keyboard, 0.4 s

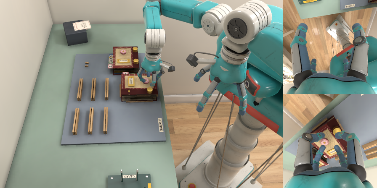R 63 774 764, -2 100 0, -97 -2 -23, 40, tips 0 -27 123, 26 0 123, 0 27 123, -27 0 123. L 215 486 432, 0 100 0, -65 0 76, 126, tips 0 73 123, 73 0 123, 0 -73 123, -73 0 123. Base. Camera 883, 2 75 66, 100 -3 0

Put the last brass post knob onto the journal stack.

R> a2 f2 w12 q8 x1
